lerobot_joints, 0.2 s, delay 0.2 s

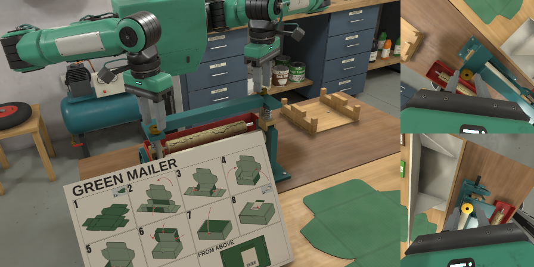R joints 101 32 -88 77 -83 99 -74, 687 -199 1057, 0 0 -100, -87 -50 0, 38. L joints 105 30 -92 89 102 -96 90, 624 127 1058, 0 1 -100, 51 -86 0, 38. Torso joints 579. Base. Camera 1369 -317 1420, -82 28 -51, 36 93 -8
{"right_j1.pos": 101.0, "right_j2.pos": 32.2, "right_j3.pos": -88.4, "right_j4.pos": 77.4, "right_j5.pos": -82.9, "right_j6.pos": 99.1, "right_j7.pos": -73.9, "right_grip.pos": 34, "left_j1.pos": 104.8, "left_j2.pos": 30.1, "left_j3.pos": -92.1, "left_j4.pos": 89.5, "left_j5.pos": 102.1, "left_j6.pos": -95.5, "left_j7.pos": 90.1, "left_grip.pos": 35, "t1.pos": 579.4, "forward.pos": 0.0, "left.pos": 0.0, "turn_left.pos": 0.0}

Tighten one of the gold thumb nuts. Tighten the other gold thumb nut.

{"right_j1.pos": 100.0, "right_j2.pos": 32.2, "right_j3.pos": -87.1, "right_j4.pos": 77.5, "right_j5.pos": -83.8, "right_j6.pos": 99.5, "right_j7.pos": -126.7, "right_grip.pos": 34, "left_j1.pos": 106.8, "left_j2.pos": 30.1, "left_j3.pos": -95.5, "left_j4.pos": 89.3, "left_j5.pos": 104.3, "left_j6.pos": -93.1, "left_j7.pos": 142.0, "left_grip.pos": 35, "t1.pos": 579.6, "forward.pos": 0.0, "left.pos": 0.2, "turn_left.pos": 0.0}
